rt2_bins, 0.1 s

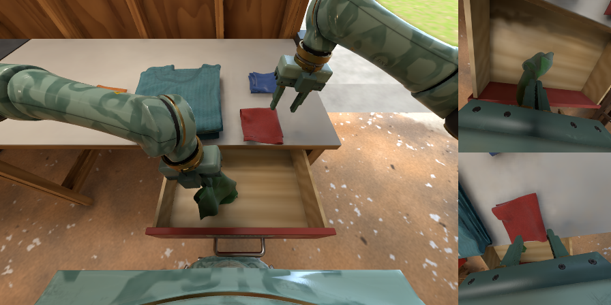R 549 -153 916, 0 15 -99, -1 -99 -15, 49. L 350 56 852, 0 -17 -99, 0 -99 17, 3. Base. Head 0 57. Camera 196 0 1226, 54 0 -84, 0 -100 0

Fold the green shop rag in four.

0 128 128 128 128 128 128 142 128 130 138 131 128 128 244 128 128 128 128 128
